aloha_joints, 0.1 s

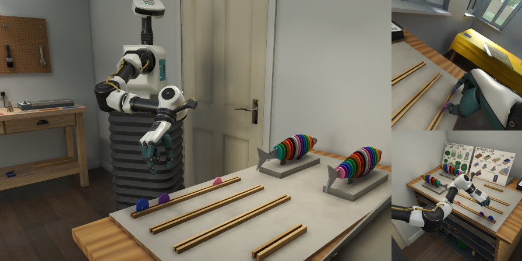R joints 0 68 81 27 -88 114, 336 -732 139, 20 -12 -97, -43 -90 2, 29, tips 15 17 124, 15 77 125, 6 44 74, -10 40 66, -22 39 59. Torso joints 414. Base. Camera 653 -1526 439, -25 94 -22, 97 26 -1
[-0.008, 1.178, 1.419, 0.480, -1.530, 1.995, 0.30, 0.015, 0.017, 0.124, 0.015, 0.077, 0.125, 0.006, 0.044, 0.074, -0.010, 0.040, 0.066, -0.022, 0.039, 0.059, 0.414, 0.000, 0.000, 0.000]

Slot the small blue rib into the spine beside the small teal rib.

[0.054, 1.131, 1.239, 0.427, -1.506, 1.993, 0.29, 0.015, 0.016, 0.124, 0.015, 0.077, 0.125, 0.007, 0.044, 0.075, -0.010, 0.040, 0.066, -0.021, 0.039, 0.059, 0.414, 0.000, 0.000, 0.000]
